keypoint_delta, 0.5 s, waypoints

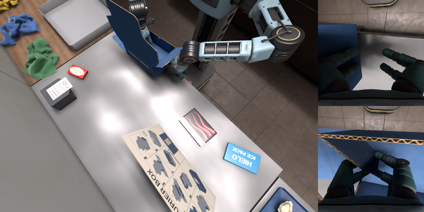R -107 722 627, 0 100 1, 70 0 -71, 0, tips 17 -1 126, 19 14 127, -19 4 119, -19 -6 121. L 66 695 435, -22 94 25, 64 33 -70, 44, tips 19 29 113, 19 -31 115, -19 -31 115, -19 28 112. Base. Camera 1577, -2 95 31, 100 2 0

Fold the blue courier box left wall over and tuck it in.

R500504496498501498498501497t502520485i500485495m499495497r500509494 L487519517536496457539528456t500500500i500500498m500500499r500500500 B500500500
